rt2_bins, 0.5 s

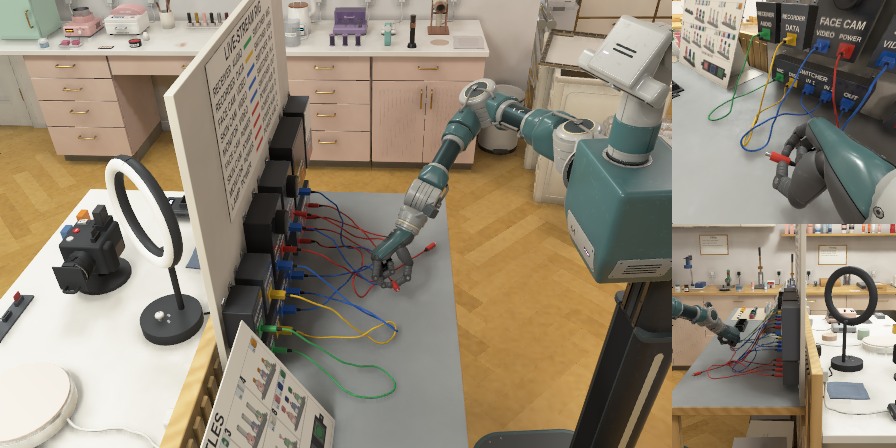R 444 -117 58, -12 51 -85, 98 20 -1, 1, tips 18 35 107, 19 56 109, 7 45 63, -10 43 56, -22 42 51. Base. Camera 577 899 972, 0 -81 -58, -100 3 -3

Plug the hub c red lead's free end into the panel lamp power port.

0 133 127 138 107 123 60 255 128 130 127 128 127 128 128 128 128 128 128 128 128 128 128 128 128 128
